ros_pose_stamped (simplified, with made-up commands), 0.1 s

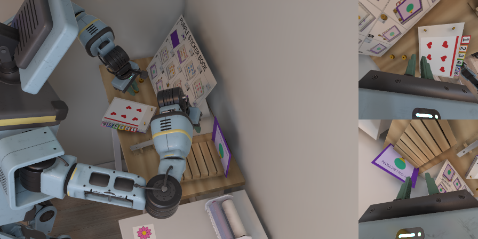R 572 -233 1001, 44 2 -90, -59 76 -27, 36. L 532 96 929, 33 6 -94, -86 -38 -33, 13. Base. Camera -68 -1040 2154, 40 55 -73, 83 -55 4
right_pose: {position: {x: 0.5716, y: -0.2326, z: 1.0010}, orientation: {x: -0.339, y: 0.913, z: -0.067, w: 0.214}}
right_gripper: {position: 0.0359}
left_pose: {position: {x: 0.5316, y: 0.0957, z: 0.9290}, orientation: {x: -0.821, y: 0.544, z: -0.124, w: 0.119}}
left_gripper: {position: 0.0134}
base: {forward: 0.0000, left: 0.0000, turn_left: 0.000}

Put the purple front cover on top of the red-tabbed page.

right_pose: {position: {x: 0.6050, y: -0.2838, z: 1.0152}, orientation: {x: -0.451, y: 0.876, z: -0.139, w: 0.103}}
left_pose: {position: {x: 0.5318, y: 0.0958, z: 0.9293}, orientation: {x: -0.821, y: 0.544, z: -0.124, w: 0.118}}
base: {forward: 0.0001, left: 0.0000, turn_left: 0.000}
